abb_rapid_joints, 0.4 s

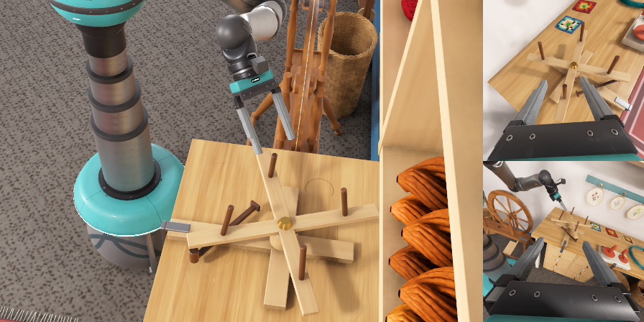R joints 56 41 -31 89 121 -88 114, 416 -67 1146, -15 91 -39, 96 23 17, 80. L joints -27 44 35 138 -156 89 47, 318 453 984, 55 46 -70, 64 -77 0, 67. Torso joints 275. Camera 1161 493 1905, -64 -8 -76, -15 99 2
T_ROB_R: MoveAbsJ [56.2,40.6,-31.2,88.8,121.4,-88.1,114.2], vmax, fine, tool0;
T_ROB_R: g_MoveTo 80.0;
T_ROB_L: MoveAbsJ [-26.5,43.9,34.9,138.5,-156.0,88.9,47.1], vmax, fine, tool0;
T_ROB_L: g_MoveTo 67.0;
Set_torso [274.8];

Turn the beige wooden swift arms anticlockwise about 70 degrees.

T_ROB_R: MoveAbsJ [56.3,40.6,-31.1,88.8,121.5,-88.1,114.2], vmax, fine, tool0;
T_ROB_L: MoveAbsJ [-30.4,57.3,18.7,140.3,-164.4,95.8,72.4], vmax, fine, tool0;
T_ROB_L: g_MoveTo 64.0;
